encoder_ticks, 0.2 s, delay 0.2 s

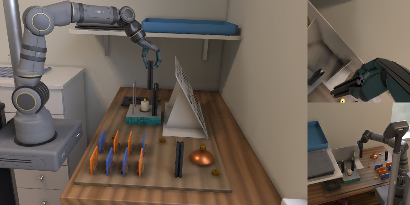R joints -8 4 27 91 -26 57 42, 464 218 1099, 0 0 -100, 100 2 0, 16, tips 13 24 104, 20 53 105, 6 53 105. Torso joints 495. Base. Camera 544 -898 1344, -5 94 -34, 100 7 3
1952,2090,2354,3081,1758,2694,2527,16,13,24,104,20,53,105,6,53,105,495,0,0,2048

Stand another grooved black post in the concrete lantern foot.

1798,2193,2426,2922,1625,2857,2702,1,15,41,98,19,45,102,5,43,101,495,0,0,2048
